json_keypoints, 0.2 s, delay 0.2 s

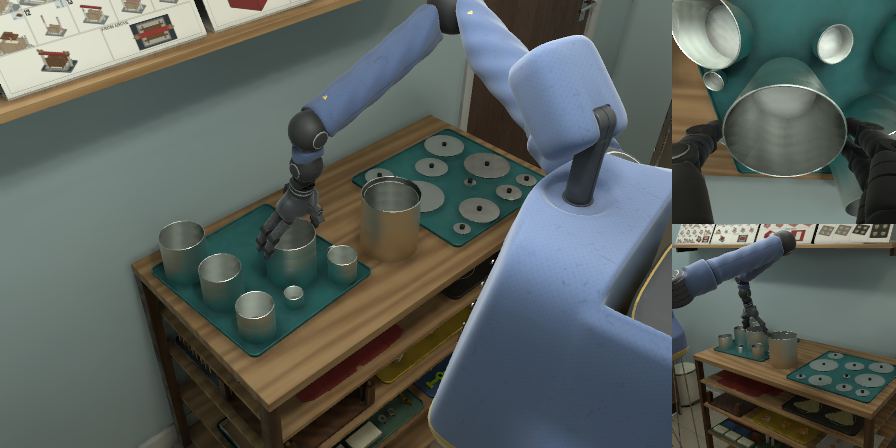R 766 -148 978, 29 -4 -96, 18 98 1, 140, tips 0 -82 177, 15 80 178, -15 80 178. Base. Camera -160 812 2081, 49 -61 -63, -78 -62 -1
{"arm": {"points": [732.0, -142.9, 1093.1, 752.2, -226.6, 977.5, 780.4, -69.4, 978.9], "thumb": [0.0, -82.0, 177.0], "index": [15.2, 80.4, 178.1], "middle": [-15.2, 80.1, 178.0]}, "base": [0.0, 0.0, 0.000]}

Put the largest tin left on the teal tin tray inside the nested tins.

{"arm": {"points": [731.9, -143.0, 1129.2, 752.1, -226.7, 1013.6, 780.2, -69.6, 1015.0], "thumb": [0.0, -81.9, 177.0], "index": [15.2, 80.4, 178.2], "middle": [-15.2, 79.8, 178.1]}, "base": [0.0, 0.2, 0.000]}
